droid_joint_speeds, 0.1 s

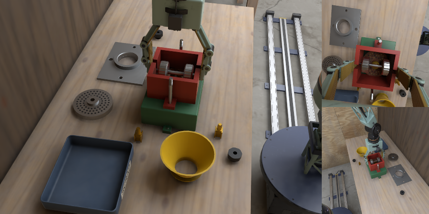R joints -24 36 117 0 26 -66, 640 275 948, 0 0 -100, -100 0 0, 137. Torso joints 164. Camera 543 1009 1555, 13 -69 -72, -98 -19 1

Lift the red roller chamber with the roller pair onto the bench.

[0.00, 0.00, 0.01, 0.00, -0.02, 0.00, 0.27, 0.000]
